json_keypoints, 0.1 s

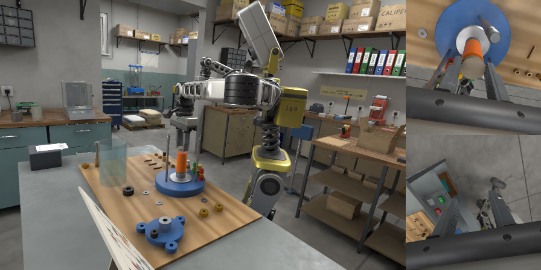R 400 -350 1151, 0 0 -100, -76 -65 0, 47. L 335 305 1023, 0 0 -100, 77 -64 0, 36. Base. Camera 109 1113 1301, 18 -95 -26, -97 -21 9
{"right": {"points": [400.0, -350.1, 1271.0, 425.5, -328.2, 1151.1, 374.6, -371.2, 1150.9]}, "left": {"points": [335.2, 304.6, 1142.5, 356.8, 286.9, 1022.5, 313.8, 322.9, 1022.5]}, "base": [0.0, 0.0, 0.000]}

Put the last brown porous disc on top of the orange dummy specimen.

{"right": {"points": [400.0, -350.2, 1270.9, 425.4, -328.3, 1151.0, 374.6, -371.2, 1150.9]}, "left": {"points": [335.2, 304.6, 1139.5, 353.0, 290.1, 1019.5, 317.6, 319.6, 1019.5]}}
